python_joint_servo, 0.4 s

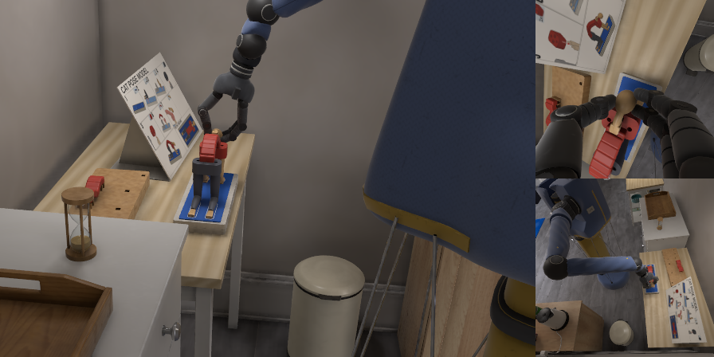R joints 102 47 -125 104 -46 -6 -80, 815 -280 163, 26 17 -95, -68 -67 -30, 24, tips 0 -24 176, 15 23 178, -15 22 178. Torso joints 837. Base. Camera -240 1052 801, 50 -76 -41, -82 -57 6
arm.servo_j([1.772, 0.822, -2.177, 1.816, -0.804, -0.102, -1.393])
arm.gripper.move(0.024)
arm.move_thumb(0.000, -0.024, 0.176)
arm.move_index(0.015, 0.023, 0.178)
arm.move_middle(-0.015, 0.022, 0.178)
torso.move(0.837)
base.move(0.000, 0.000, 0.000)

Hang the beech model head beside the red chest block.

arm.servo_j([1.765, 0.820, -2.177, 1.812, -0.800, -0.106, -1.396])
arm.gripper.move(0.009)
arm.move_thumb(0.000, -0.010, 0.171)
arm.move_index(0.015, 0.013, 0.175)
arm.move_middle(-0.015, 0.010, 0.174)
